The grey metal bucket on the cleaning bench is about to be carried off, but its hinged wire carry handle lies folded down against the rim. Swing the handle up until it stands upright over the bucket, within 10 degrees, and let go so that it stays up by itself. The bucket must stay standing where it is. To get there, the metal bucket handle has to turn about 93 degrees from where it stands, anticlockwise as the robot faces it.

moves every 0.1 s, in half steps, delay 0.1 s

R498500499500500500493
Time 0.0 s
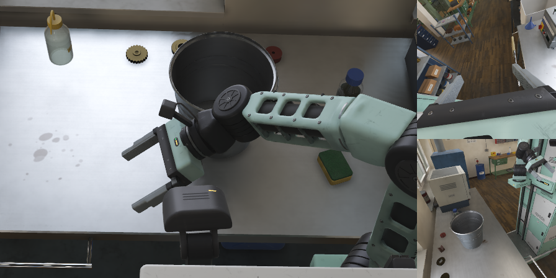C556 R479764408420554474479515597110e585691378

R507506504496504499500
R516514516491508496486
R531526530483514496500
R540536541477522494493
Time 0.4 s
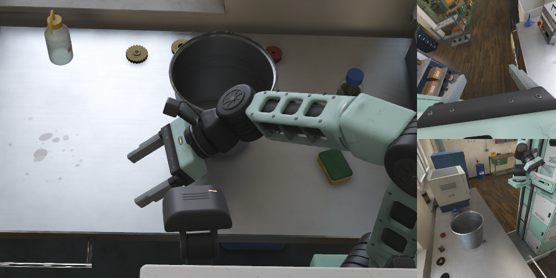C556 R482767412420554475485522596096e585691379

R547542548474526495500
R549542549474526495493
R552542549474526495500
R550540548474528495493
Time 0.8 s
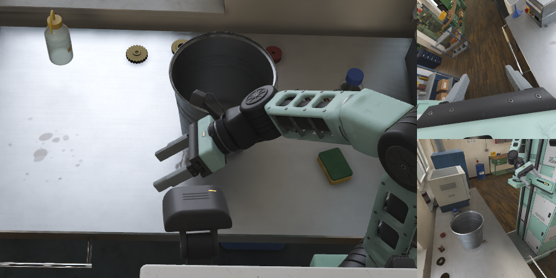C556 R493776423417553481505540591082e583692382

R550540548473528497500
R549540549475528498493
R549540549475528498500
R552538549477530499493
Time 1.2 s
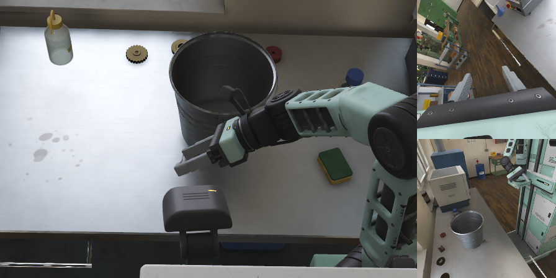C556 R504785434415551488523557579068e580692389

R552540549477530499500
R552540549477530499493
R551538550478530500500
R552538551477530502493
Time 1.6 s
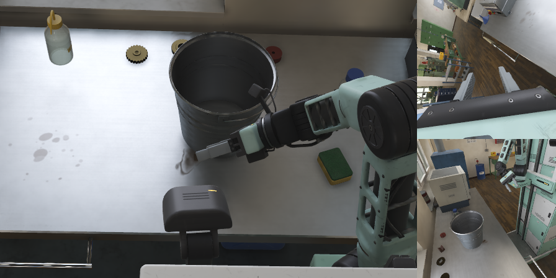C556 R515793445414550499539569561054e578694397

R555542551477530502500
R557544555479532503493
R559544556479532503500
R561546557481532504493
